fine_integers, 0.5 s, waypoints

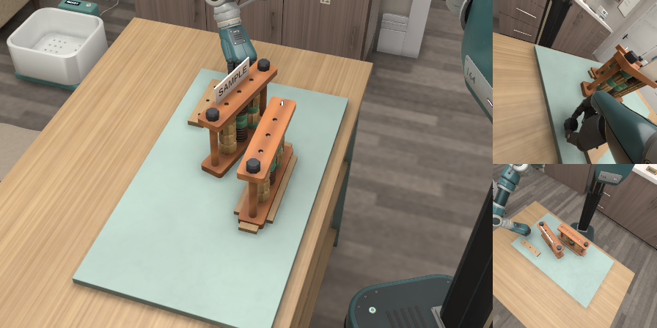R 424 -496 42, 1 0 -100, -25 97 0, 12, tips 15 28 124, 15 66 125, 6 44 70, -10 40 62, -21 40 57. Base. Camera 671 771 1064, -13 -68 -72, -98 20 0
42431,-49645,4242,-3873,31118,-33,1151,1516,2841,12434,1538,6619,12519,635,4365,7028,-990,4018,6223,-2124,3954,5658,0,0,0

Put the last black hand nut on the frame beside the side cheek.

42308,-49100,11214,-3865,31126,-26,0,1532,3707,12233,1635,5726,12323,642,4370,6489,-984,4070,5795,-2080,4031,5279,-3,3,-1
